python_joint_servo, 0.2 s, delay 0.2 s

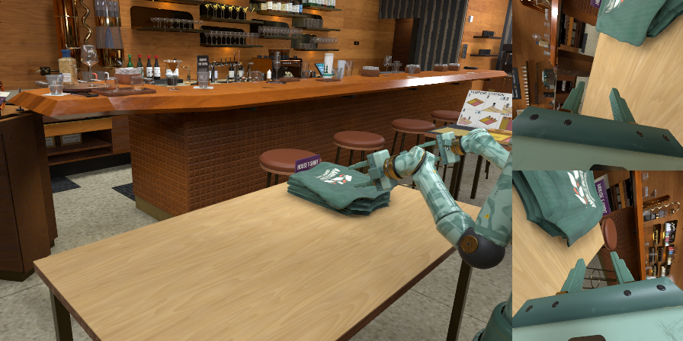R joints 4 9 -7 126 15 -69 -56, 517 -235 209, 92 0 -40, 40 -5 92, 46. L joints 9 22 -19 126 13 -74 -36, 518 218 210, 91 0 -42, -42 -4 -91, 46. Torso joints 387. Base. Camera -149 1279 597, 69 -66 -30, -68 -73 3
right.servo_j([0.072, 0.149, -0.116, 2.193, 0.270, -1.196, -0.983])
right.gripper.move(0.046)
left.servo_j([0.159, 0.383, -0.336, 2.192, 0.228, -1.284, -0.621])
left.gripper.move(0.046)
torso.move(0.387)
base.move(0.000, 0.000, 0.000)

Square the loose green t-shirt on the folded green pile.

right.servo_j([0.044, 0.144, -0.125, 2.084, 0.188, -0.984, -0.972])
left.servo_j([0.139, 0.273, -0.408, 2.099, 0.015, -1.177, -0.557])
